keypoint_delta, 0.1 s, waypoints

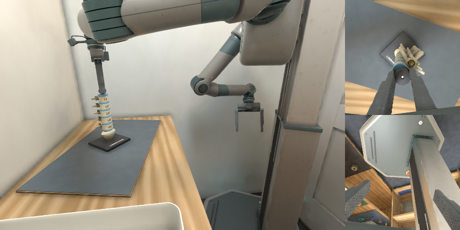R 463 425 981, -10 85 -52, 92 -12 -37, 128. L -311 125 756, 0 100 0, -39 0 92, 29. Base. Camera 1192, -1 31 95, 100 2 0

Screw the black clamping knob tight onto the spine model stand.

R501500500499500502498500500 L501500499539500489458500513 B500500500
